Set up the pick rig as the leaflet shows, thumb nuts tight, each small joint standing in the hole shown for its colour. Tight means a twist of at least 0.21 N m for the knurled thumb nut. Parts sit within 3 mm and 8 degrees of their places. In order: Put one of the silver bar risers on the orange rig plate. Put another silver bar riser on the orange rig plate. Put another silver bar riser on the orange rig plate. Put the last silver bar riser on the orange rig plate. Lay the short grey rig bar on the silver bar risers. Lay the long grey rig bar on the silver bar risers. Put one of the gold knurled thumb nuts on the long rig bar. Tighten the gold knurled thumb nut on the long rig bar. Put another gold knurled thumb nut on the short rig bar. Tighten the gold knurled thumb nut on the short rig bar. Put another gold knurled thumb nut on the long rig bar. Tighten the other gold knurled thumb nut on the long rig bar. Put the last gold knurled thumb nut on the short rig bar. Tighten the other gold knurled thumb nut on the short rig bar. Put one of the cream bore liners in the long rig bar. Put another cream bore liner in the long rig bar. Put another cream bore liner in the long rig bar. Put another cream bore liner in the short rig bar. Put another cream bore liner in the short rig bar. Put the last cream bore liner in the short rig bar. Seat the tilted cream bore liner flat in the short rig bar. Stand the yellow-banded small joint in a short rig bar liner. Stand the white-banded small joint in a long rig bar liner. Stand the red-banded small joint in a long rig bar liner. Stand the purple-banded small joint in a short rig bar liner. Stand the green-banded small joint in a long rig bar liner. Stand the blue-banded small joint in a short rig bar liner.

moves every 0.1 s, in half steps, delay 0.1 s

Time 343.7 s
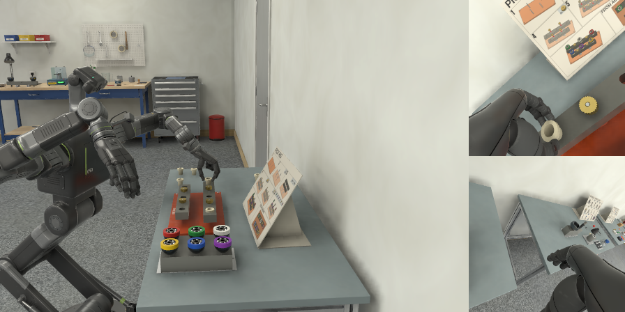C515 R424598526500600500572500430096t515488623i521606624m504606625r487607622l472604602e336584527 L470654711500600500400500500027t515476624i524434626m506434625r490457556l478458551e409596782

L500508500
L498508500
L498510500
L498508500
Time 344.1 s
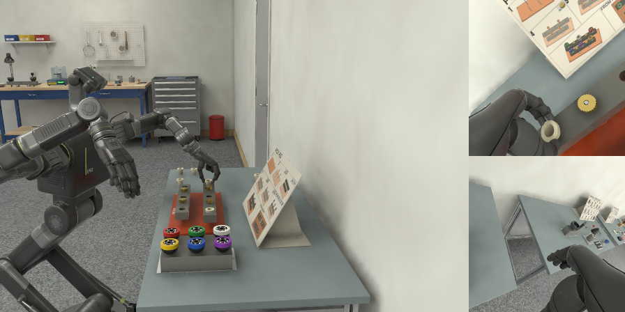C515 R424598526500600500572500430096t515488623i521606624m504606625r487607622l472604602e336584527 L469656711500600500400500500027t515476624i524434626m506434625r490457556l478458551e409597782

L500508500t500492499i499505499m500504499
L500506500t500501500i500501500m500501500
Li500499500m500499500
Lt500501500i500497500m500498500
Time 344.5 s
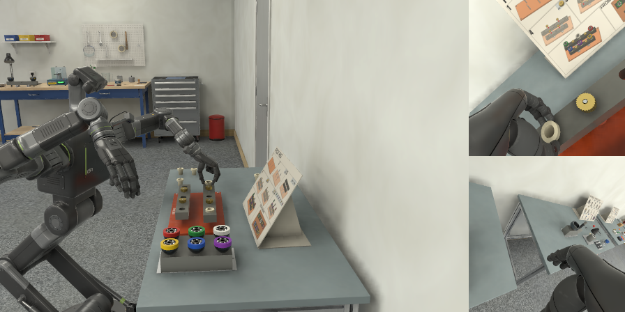C515 R424598526500600500572500430096t515488623i521606624m504606625r487607622l472604602e336584527 L470657711500600500400500500029t515478624i524434626m506434625r490457556l478458551e409597782

Li500496500m500497500
Lt500502500i500496500m500496500
Lt501506500i500490500m500491500r500501502l500501503
Lt501505500i500489500m500490500r500502506
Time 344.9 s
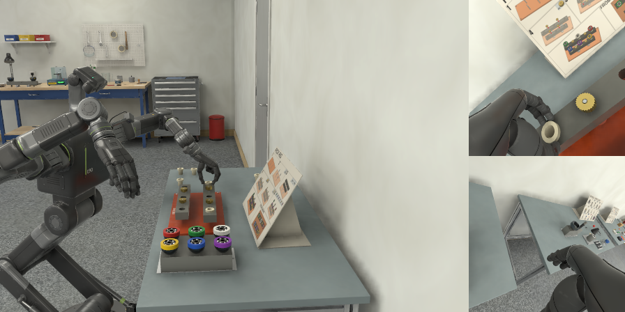C515 R424598526500600500572500430096t515488623i521606624m504606625r487607622l472604602e336584527 L470657711500600500400500500036t515480624i524430625m506429625r490458557l478458551e409597782

Lt500501500i500490500m500491500l501502506
Lt500499500i500497500m500496500r500501503l500501503
L498494500i500502500m500501500r500500502l500500503
L498486500m500503500r500500502l500500502
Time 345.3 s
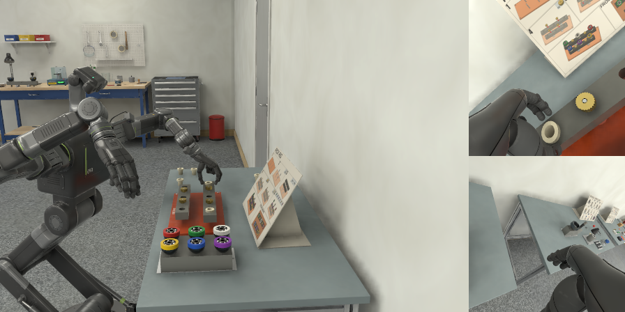C515 R424598526500600500572500430096t515488623i521606624m504606625r487607622l472604602e336584527 L470657711500600500400500500045t515482624i524422625m506422625r490460562l478460556e409597782

L501468504t500504500i500498500m500499500
L508450509502498500500i500497500r500500502
L524452526500496500500t500503500r500500502l501500501
L545474550500494500500r500500502
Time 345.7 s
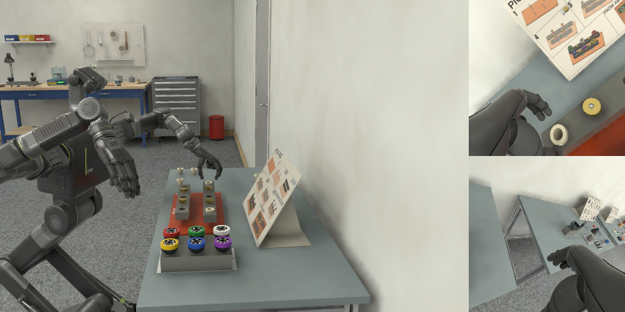C515 R424598526500600500572500430096t515488623i521606624m504606625r487607622l472604602e336584527 L472649714500600500400500499050t515485624i524421625m506421625r490460565l478460558e408596783

L561494571500492500500
L569506580500490500500l500501501
L571512582500490500500
L571514582500492500500e502498500
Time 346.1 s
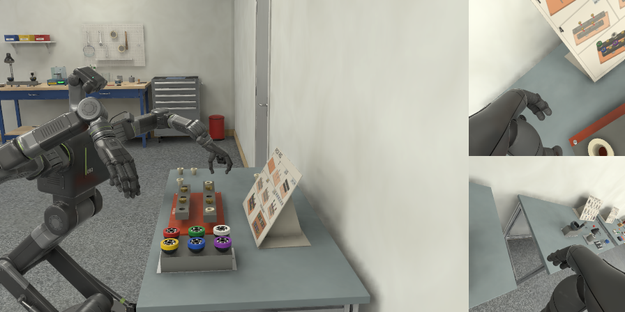C515 R424598527500600500572500430096t515488623i521606624m504606625r487607622l472604602e336584527 L483649727499600500400499493050t515486624i524421625m506421625r490460566l479461559e406597784

L571512580500492498500e506496499
L571510580502490498500e513496491
L569514578502490498500e518496490
L571512580500490498500e525496483
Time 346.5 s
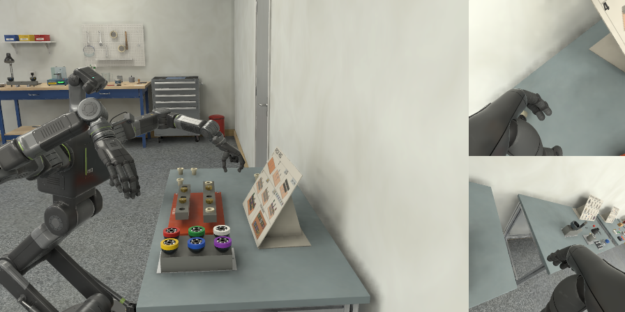C515 R424598526500600500572500430096t515488623i521606624m504606625r487607622l472604602e336584526 L498652744499600500401499487050t515486624i524421625m506421625r490460566l478461560e407597784

L569512580500492498500
L571512580502492500500
L571512578502490500500
L568512576502490498500
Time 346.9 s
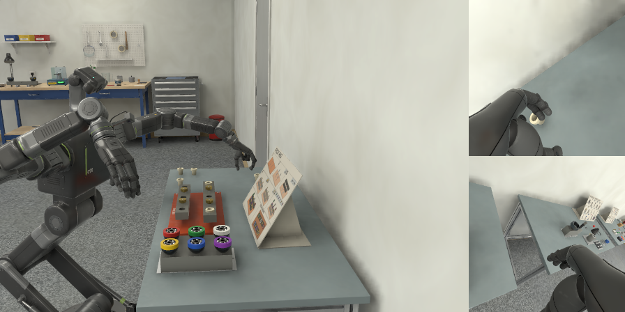C515 R424598527500600500572500430096t515488623i521606624m504606625r487607622l472604602e337584527 L515656762499600500402499480050t515486624i524421625m506421625r490460566l478461560e416597777

L563510571500492498500
L553508561500494498500
L540506545502494498500
L524504528
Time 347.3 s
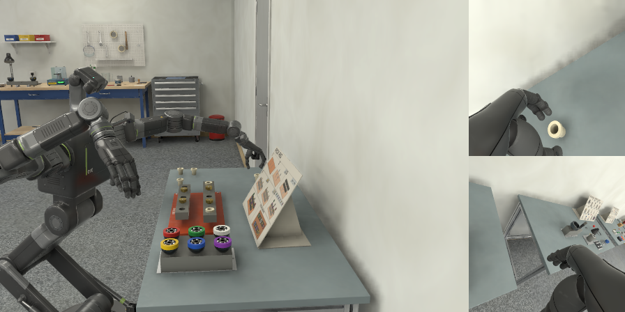C515 R424598527500600500572500430096t515488623i521606624m504606625r487607622l472604602e337584527 L526658776499600500403499475050t515486624i524421625m506421625r490460566l478461560e425599769

L513500514
hold
hold
hold
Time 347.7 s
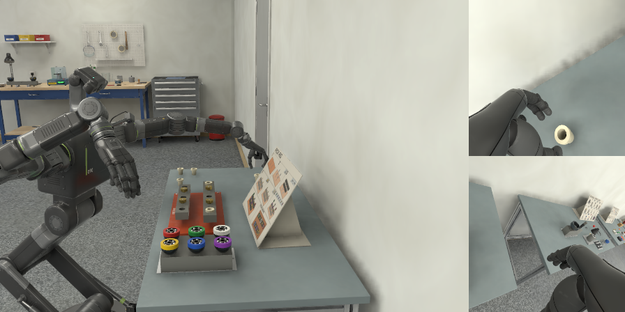C515 R424598527500600500572500430096t515488623i521606624m504606625r487607622l472604602e336584527 L528658777500600500403500474050t515486624i524421625m506421625r490460566l478461560e427600767

hold
hold
L498496498
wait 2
L498496500
hold
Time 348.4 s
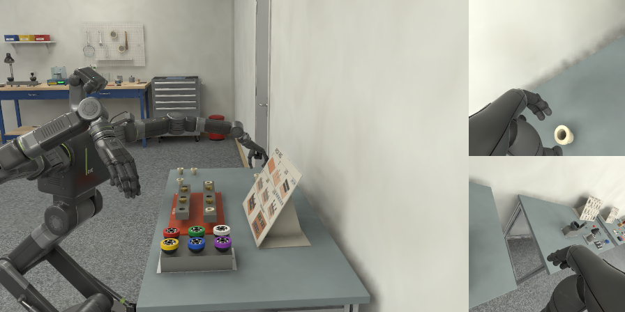C515 R424598527500600500572500430096t515488623i521606624m504606625r487607622l472604602e337584527 L528658777500600500403500474050t515486624i524421625m506421625r490460566l478461560e427600767

hold
L498504498
L498510500
L498522500
L498532500498500500500
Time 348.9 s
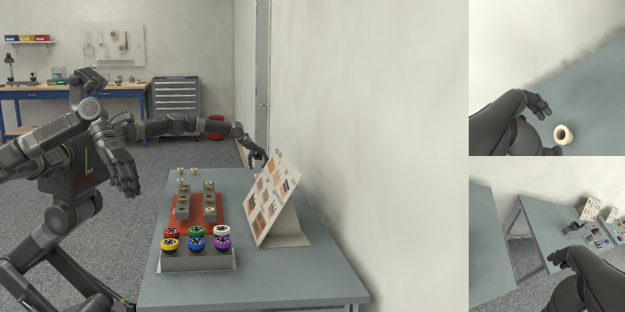C515 R424598527500600500572500430096t515488623i521606624m504606625r487607622l472604602e337584527 L528660777500600500403500474050t515486624i524421625m506421625r490460566l478461560e427601767

L498538498e509512492
L498536500t500497500i500503500m500502500
L498526500t500491500i500508500m500508500
L498518500t500488500i500512500m500512500
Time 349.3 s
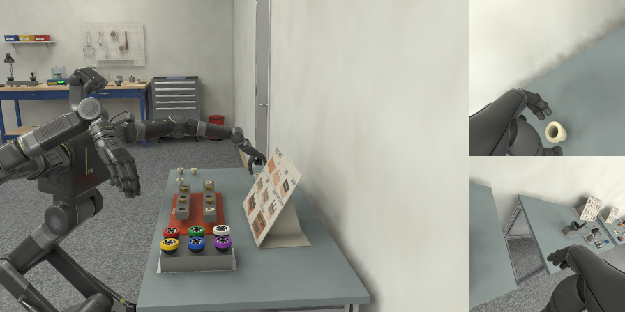C515 R424598527500600500572500430096t515488623i521606624m504606625r487607622l472604602e337584527 L528667777500600499403500474049t515485624i524421625m506421625r490460566l478461560e428603766

Lt500489500i500512500m500512500
Lt500490500i500510500m500510500
Lt500497499i500501500m500501499
Lt501489497i499502499m500502498r500500497l501499498
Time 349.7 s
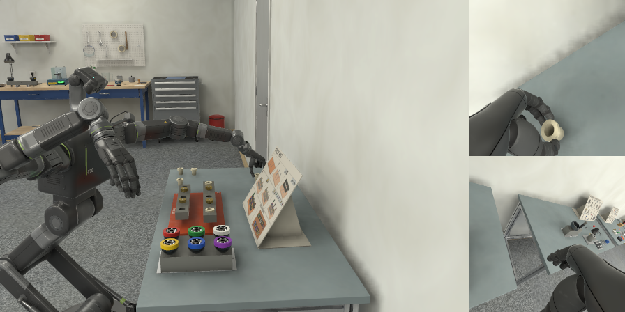C515 R424598527500600500572500430096t515488623i521606624m504606625r487607622l472604602e336584527 L528670777500600500403500474028t515476625i524433626m506433626r490460566l478461560e428605765

Lt502483495i499505498m500505497
Lr500500497l501500497
L498496500t501484495i499510497m500510497r500500497l500500498
L498486500t501485496l500500498
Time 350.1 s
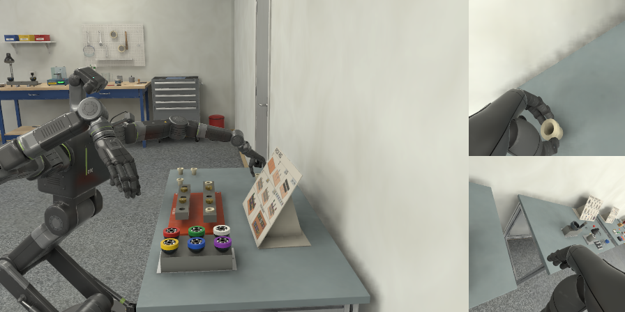C515 R424598527500600500572500430096t515488623i521606624m504606625r487607622l472604602e336584527 L528670777500600500403500474026t515473624i524432625m506431625r490460563l479461557e428605765

L498474498502500500500r500500497l500500498
L495450497t502484496r500500497l501499498
L493430493
L486410478500502500500m500508497r500499497l500499498
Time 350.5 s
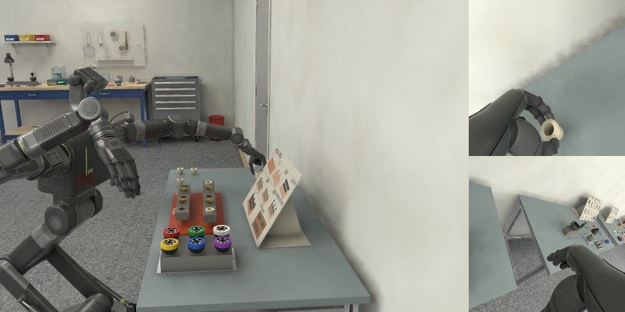C515 R424598527500600500572500430096t515488623i521606624m504606625r487607622l472604602e336584527 L528665777500600500403500474026t515474624i524433625m506433625r490460560l479460555e428602766

L478404460500504500500
L465414438500506500500e469456529
L455434419r500499499l500499498
L449462406500504500500
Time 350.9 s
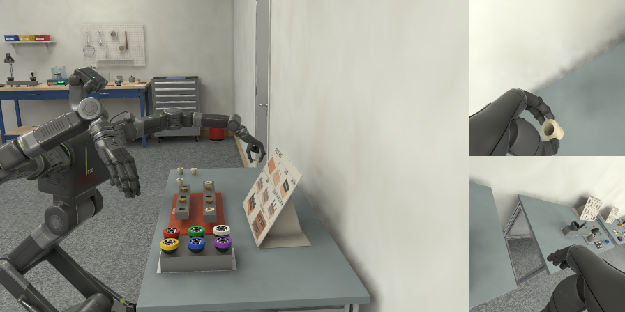C515 R424598527500600500572500430096t515488623i521606624m504606625r487607622l472604602e336584527 L524647769500600501403500477026t515474624i524433625m506433625r490459557l478459553e422594772

L443484399498504502500
L443494397498506502500r499499499
Re498500500 L442496395e491492506
L444498395500504500500e500490498
